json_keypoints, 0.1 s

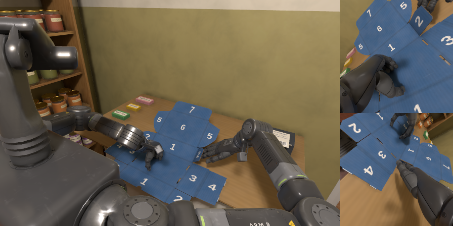R 508 -268 913, 18 -15 -97, 6 99 -15, 29, tips 55 104 74, 26 143 98, 4 153 103, -17 144 98, -39 121 88. L 403 6 881, 0 -1 -100, -100 1 0, 59, tips 15 -12 124, 21 -86 125, 4 -86 125, -12 -86 122, -27 -88 109. Base. Camera -98 -350 1469, 76 43 -49, 49 -87 1
{"right": {"points": [486.7, -249.5, 1029.6, 506.7, -292.3, 916.6, 509.5, -243.6, 909.4], "thumb": [55.3, 103.8, 74.1], "index": [26.4, 143.3, 97.5], "middle": [4.0, 152.9, 102.6], "ring": [-17.2, 144.4, 98.0], "little": [-39.3, 121.0, 87.8]}, "left": {"points": [403.3, 7.7, 1001.0, 363.9, 6.8, 880.9, 442.9, 6.1, 881.0], "thumb": [15.2, -12.0, 124.1], "index": [21.3, -85.7, 125.4], "middle": [4.2, -86.4, 124.6], "ring": [-12.4, -86.5, 121.6], "little": [-27.5, -88.4, 109.1]}, "base": [0.0, 0.0, 0.000]}

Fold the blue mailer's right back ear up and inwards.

{"right": {"points": [471.2, -222.1, 1044.9, 492.6, -277.0, 937.4, 496.5, -229.1, 925.2], "thumb": [56.2, 104.2, 74.2], "index": [27.4, 144.3, 95.6], "middle": [4.8, 153.5, 101.9], "ring": [-17.2, 144.5, 97.9], "little": [-39.8, 123.1, 84.9]}, "left": {"points": [402.9, 8.0, 990.4, 359.7, 8.1, 871.5, 440.1, 7.3, 869.4], "thumb": [15.1, -9.3, 124.3], "index": [21.4, -85.0, 125.7], "middle": [4.2, -85.6, 125.3], "ring": [-12.5, -86.3, 121.6], "little": [-28.0, -88.1, 109.4]}}
